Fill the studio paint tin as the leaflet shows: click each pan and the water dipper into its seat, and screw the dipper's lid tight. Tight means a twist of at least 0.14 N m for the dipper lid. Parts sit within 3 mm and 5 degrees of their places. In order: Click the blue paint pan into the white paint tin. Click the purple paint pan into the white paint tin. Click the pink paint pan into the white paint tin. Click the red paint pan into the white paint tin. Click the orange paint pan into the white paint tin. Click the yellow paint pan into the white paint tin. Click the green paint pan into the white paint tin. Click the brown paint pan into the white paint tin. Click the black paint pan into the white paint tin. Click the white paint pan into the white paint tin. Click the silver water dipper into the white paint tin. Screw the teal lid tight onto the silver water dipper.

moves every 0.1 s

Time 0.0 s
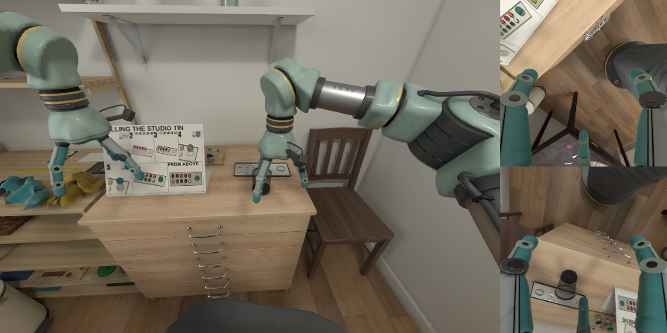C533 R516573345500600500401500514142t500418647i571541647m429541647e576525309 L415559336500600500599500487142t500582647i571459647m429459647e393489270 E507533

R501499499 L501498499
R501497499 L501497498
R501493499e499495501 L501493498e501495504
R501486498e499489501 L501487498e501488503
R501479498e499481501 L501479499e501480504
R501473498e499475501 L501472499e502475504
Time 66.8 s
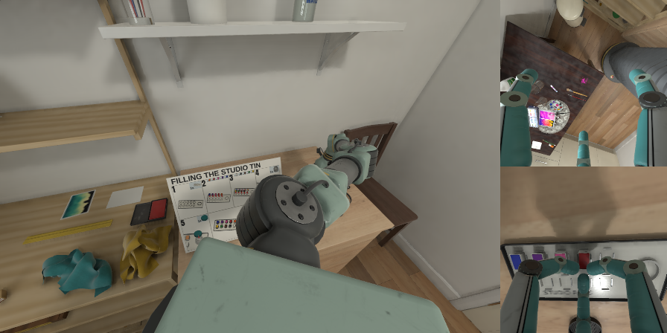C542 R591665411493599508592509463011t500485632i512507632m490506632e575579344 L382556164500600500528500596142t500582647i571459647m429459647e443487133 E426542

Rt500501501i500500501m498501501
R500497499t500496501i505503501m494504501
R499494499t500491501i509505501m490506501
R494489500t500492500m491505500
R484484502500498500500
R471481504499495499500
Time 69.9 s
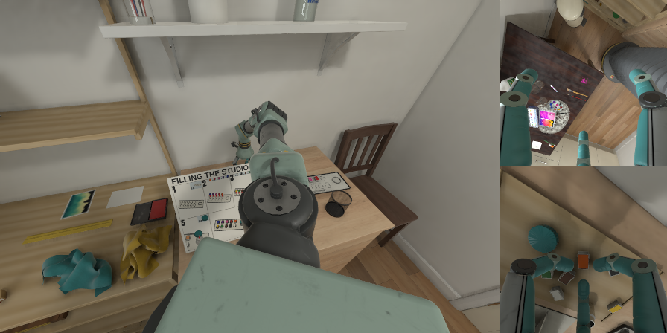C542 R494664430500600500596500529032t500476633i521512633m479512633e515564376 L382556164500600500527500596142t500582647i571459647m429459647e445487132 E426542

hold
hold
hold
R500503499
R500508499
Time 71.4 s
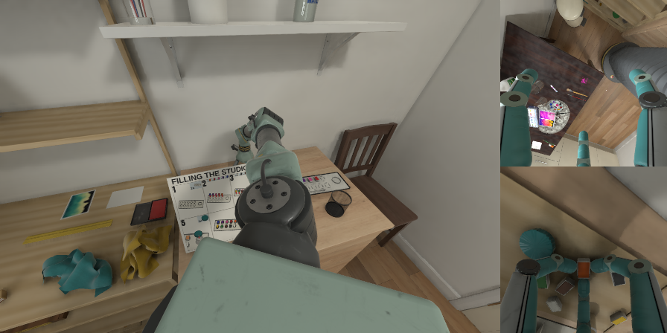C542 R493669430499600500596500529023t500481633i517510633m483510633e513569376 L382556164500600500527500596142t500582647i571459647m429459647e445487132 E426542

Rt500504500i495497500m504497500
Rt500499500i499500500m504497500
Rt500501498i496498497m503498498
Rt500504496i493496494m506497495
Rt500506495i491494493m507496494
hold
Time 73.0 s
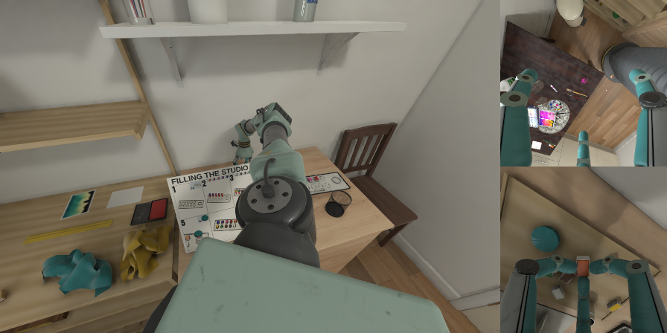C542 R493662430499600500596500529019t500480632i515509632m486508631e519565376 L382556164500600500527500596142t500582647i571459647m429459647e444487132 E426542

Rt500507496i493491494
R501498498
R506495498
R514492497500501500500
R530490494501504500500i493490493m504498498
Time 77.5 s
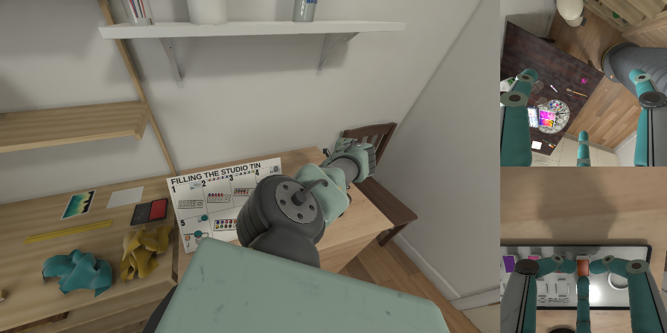C542 R600667414496598520594510468019t500480632i515509633m486507631e575579345 L382556164500600500528500596142t500582647i571459647m429459647e443487133 E426542

R501501498e501505497
R500504499e498509498
R500506498t500506496i495493495m503498498e498512498
R500505497e499509498
R501506497e497509498
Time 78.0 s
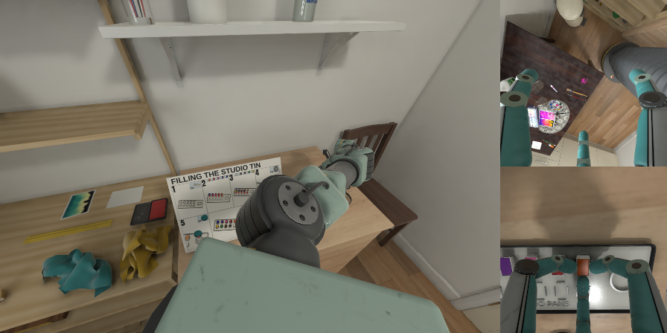C542 R600669413496598520594510467018t500480632i515509633m487507630e574582344 L382556164500600500527500596142t500582647i571459647m429459647e443487133 E426542

R501508498i494493495m504499498e494511501
R501509498i493493494e492512503
Rt500507496i492492493m504498498
Rt500507497m503498499
Ri491492494
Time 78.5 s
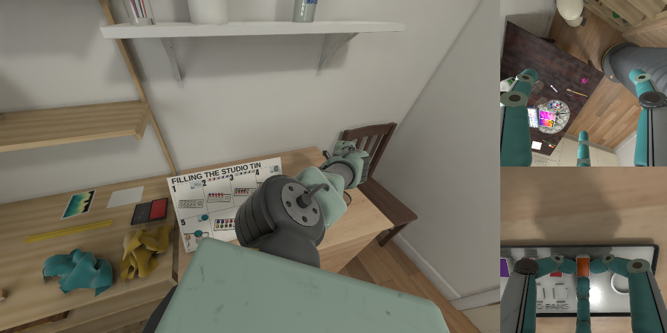C542 R601670414496598521594511467018t500480632i516508632m488506629e573585345 L382556164500600500527500596142t500582647i571459647m429459647e444487134 E426542

hold
hold
R500500500t500505498i493494496m500499501
R500496501t500504498i494495496m498500501
R500492501t500503499i495496497m497501502
R500488501i496497498e507493494
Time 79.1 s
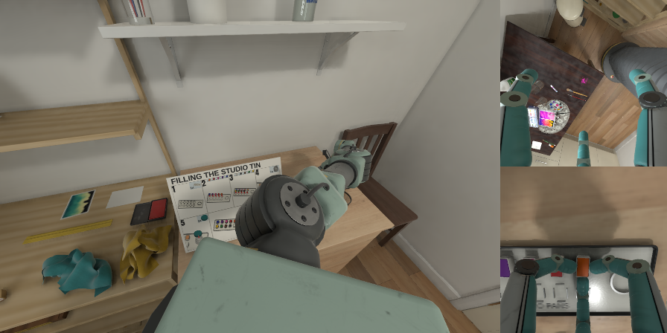C542 R600669414496598520594510467019t500480632i515509632m486507631e573584344 L382556164500600500528500596142t500582647i571459647m429459647e443487133 E426542

R500486500t500501500i498497499m499502501
R500486499
hold
R501494498i499498499
hold
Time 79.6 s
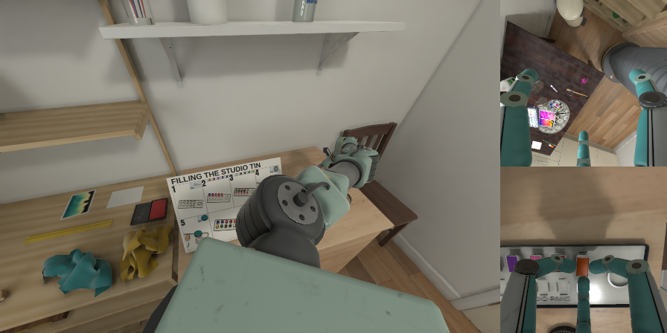C542 R600666414496598520594510467020t500480633i515509633m486508631e576581343 L382556164500600500527500596142t500582647i571459647m429459647e443487133 E426542

hold
hold
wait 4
R501499499
hold
hold
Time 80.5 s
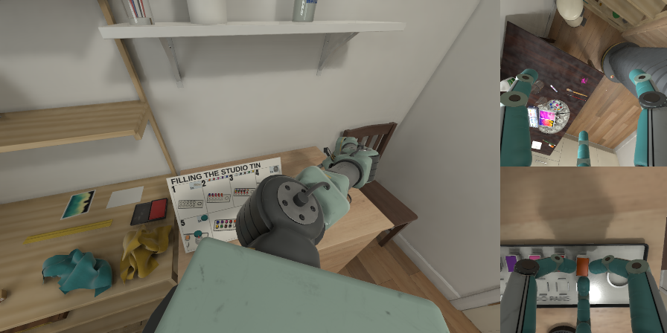C542 R600666414496598520594510467020t500480633i515509633m486508631e576581343 L382556164500600500527500596142t500582647i571459647m429459647e443487133 E426542

hold
R500499499t500503498i498498498m501499499
R500500499i498497498
R500501499t500505498i497496498m502499499
R501501499t500504498
R501501499501500500500
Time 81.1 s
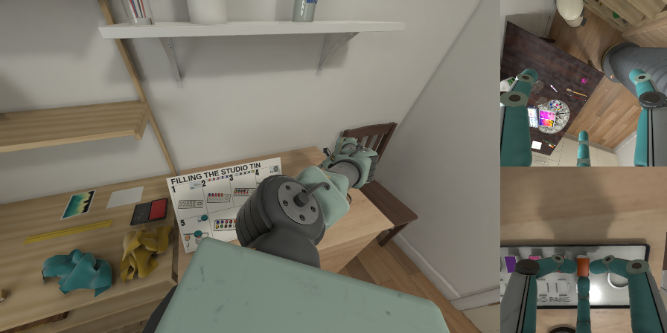C542 R600666414496598520594510467018t500481632i515509633m487507630e575582343 L382556164500600500527500596142t500582647i571459647m429459647e443487133 E426542

Ri496495497
Rt500504498m501499500
Ri495494496m502498499
Rt500505497i494494496m503498498
hold
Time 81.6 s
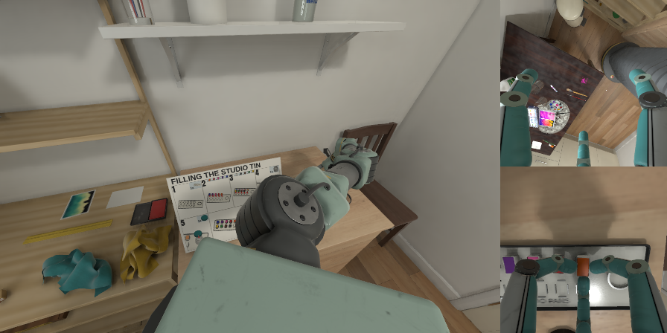C542 R600667414496598521594511467018t500481632i515509633m488507630e575582343 L382556164500600500527500596142t500582647i571459647m429459647e443487133 E426542

R500500498
R499503497500498500500t500506497
R499505497500497500500
R499504498i494493495m503498498
R500503499i493493495
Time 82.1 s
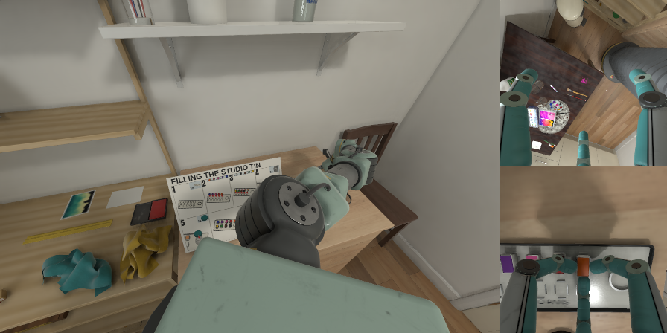C542 R600668413496598521595511469018t500481633i515509633m488507630e575583343 L382556164500600500527500596142t500582647i571459647m429459647e443487133 E426542

R500503499m503497498
R501504498t500506496
R500504497i493493494m504497497
R500503497
R500503497t500507496i491492493m504497497
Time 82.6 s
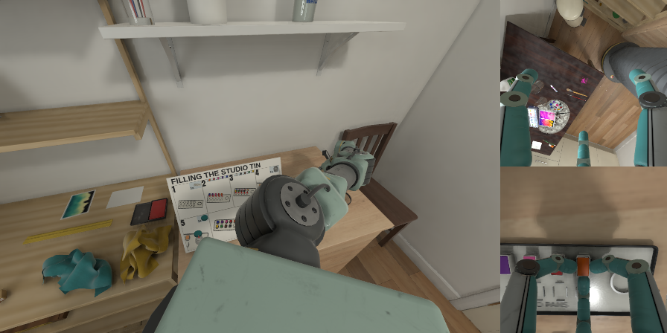C542 R600670413496598521595510470017t500481632i516509633m489507630e574585343 L382556164500600500527500596142t500582647i571459647m429459647e443487133 E426542

hold
R500502498
Ri491491493
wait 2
R500499499t500504498i495495497m501499499
R500497500t500501500i499500500m501500500
R500495501t500498500i501501500m499501500
Rm498501500
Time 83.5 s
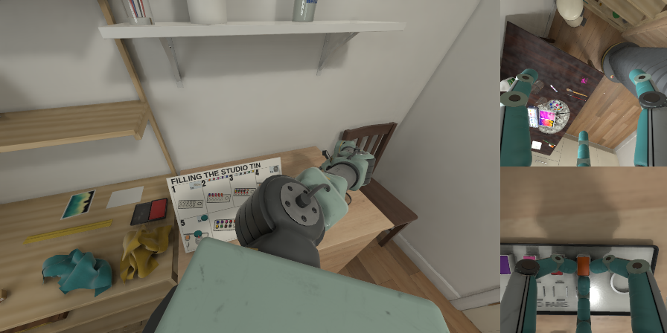C542 R600669413496598521595510469018t500480632i516510633m489507629e574584343 L382556164500600500528500596142t500582647i571459647m429459647e443487133 E426542

R500495500
Rt500501500i501500500
Rt500501500m498501501
Rm497502502
Rm496502502
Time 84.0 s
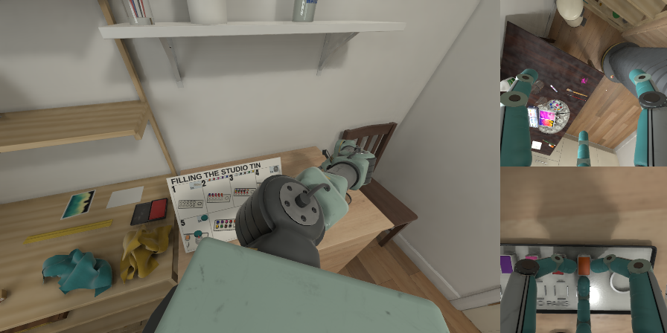C542 R600669414496598521595511470021t500480632i517510633m486508631e575584343 L382556164500600500527500596142t500582647i571459647m429459647e443487133 E426542

Rm497502502
Rt500505501i495497500m502498502
Rt500505500i495497499m503498501
Rt500502500i497499499m504498500
Rt500500499i499499498m504498500
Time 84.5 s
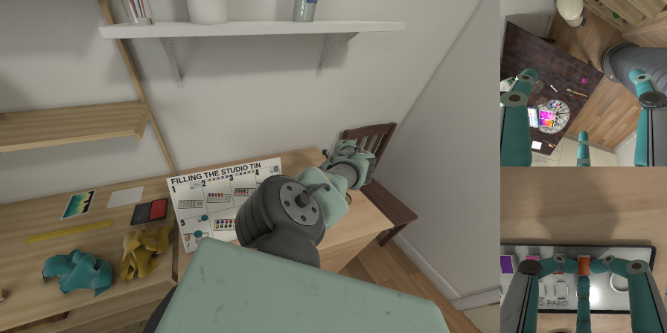C542 R600669414496598521595510470018t500482634i515510634m487507632e575584343 L382556164500600500528500596142t500582647i571459647m429459647e444487133 E426542

R500500499m504498500
R500501499t500502498i497497498m501499499
R500503499t500505497i494496496m503498497
R500507499t500507497i492495496m504497496
R500508499t500507497i491494495m505497497
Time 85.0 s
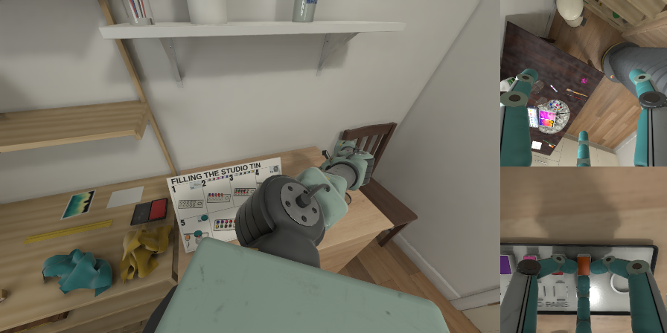C542 R600670414496598521595511469016t500482633i515511633m489506631e574585344 L382556164500600500527500596142t500582647i571459647m429459647e444487133 E426542

Rt500507496i491493494m505497497
Rt500508496i491491494m506497497
Ri491491493
hold
Rm505497497
R500504500t500507496i492491494m504497498
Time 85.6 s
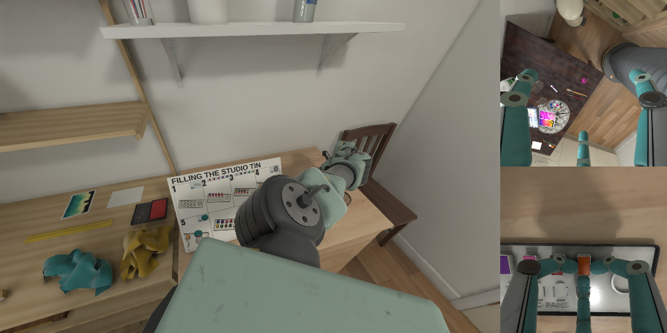C542 R600670414495598521594511469016t500482633i515511633m490506630e573585345 L382556164500600500528500596142t500582647i571459647m429459647e444487134 E426542

R500500500t500506497i494492496m502498500
R500495500t500505497i495493496m501499500
R500491500t500504498i496493497m500500501
R500488501i497494497m499501501
R500485500m499501501
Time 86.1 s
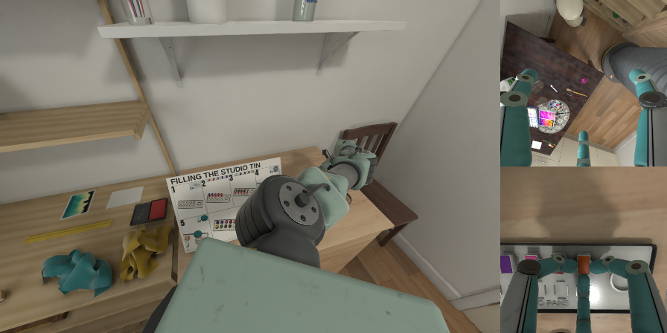C542 R600668413496598520595511469016t500482633i514509633m489506631e575583342 L381556164500600500527500596142t500582647i571459647m429459647e443487133 E426542

R500485499t500504497i497495497m501500499
Rt500501499i497499499m501499499
hold
R501498499t500499501i500502501m499500501
Rt500500501i500501500m500500501
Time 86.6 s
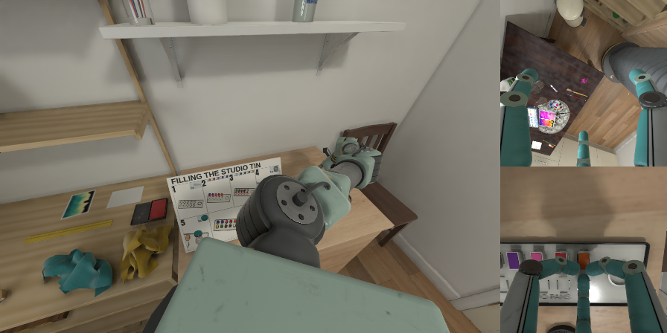C542 R600665414496598521595510469010t500485631i511506631m490506631e577581342 L382556164500600500527500596142t500582647i571459647m429459647e444487133 E426542

hold
Rt500502501i500500501m499501501
R499495499t500500501i501501502m498501501
R496490499t500496501i505503502m495503501
R487485501499500500500t500491500i508504500m492505500
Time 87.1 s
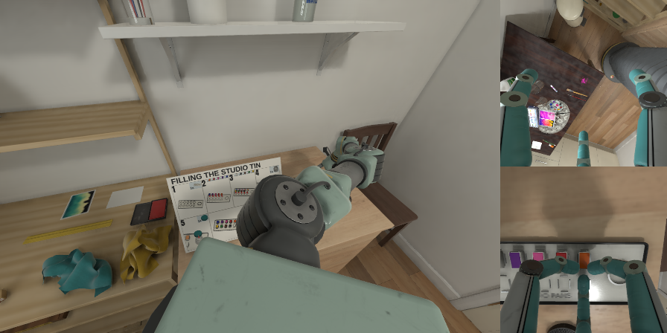C542 R599664414496598521595510469016t500483633i514508633m486508633e578580341 L382556164500600500527500596142t500582647i571459647m429459647e443487133 E426542

R474482502498501500500t500491500i508504500m492505500
R458483504497502500500i506503500
R444488506495503500500
R434493507494504500500e491486514
R429497507493504500500e484489520
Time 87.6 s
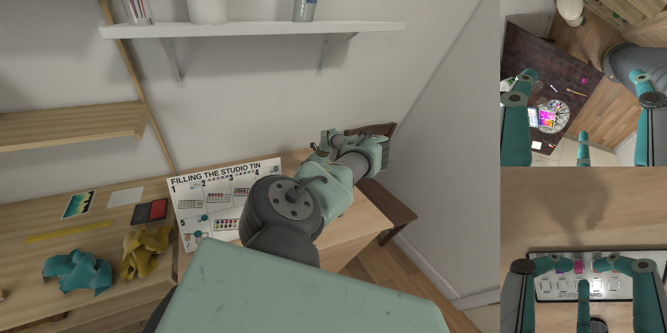C542 R580659416497599515594508466032t500476633i521512633m479512633e579572343 L382556164500600500527500596142t500582647i571459647m429459647e443487133 E426542

R428498507494504499500e480493525
R428498508494504499500
R428498508494504499500
R428498507493504499500
R429500507493504500500
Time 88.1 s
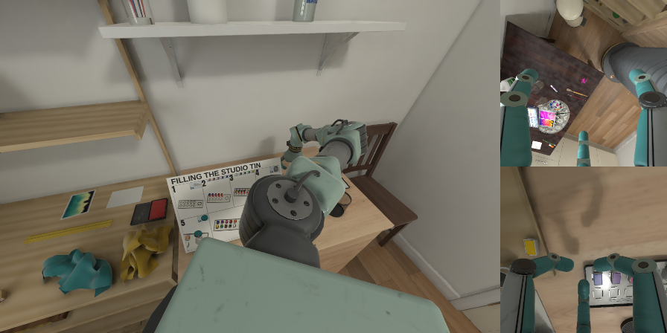C542 R550659420499600506592503460032t500476633i521512633m479512633e568568354 L382556164500600500528500596142t500582647i571459647m429459647e444487133 E426542

R432502506494504500500e460501529
R442505506495504500500
R455508504
R471509503
R485507501
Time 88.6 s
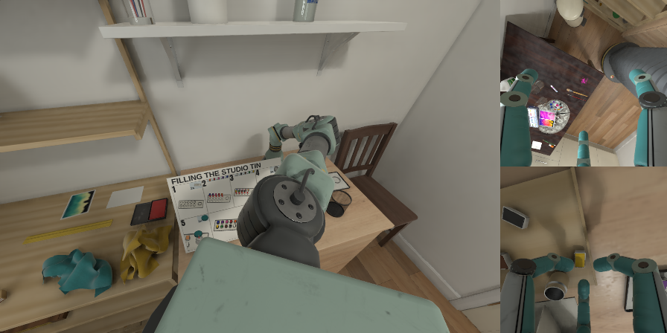C542 R530663422499600500590501456032t500476633i521512633m479512633e554569364 L382556164500600500528500596142t500582647i571459647m429459647e444487132 E426542

R495504500500500500500
hold
hold
hold
R500503499e499509500
R499508499500501500500e499515497
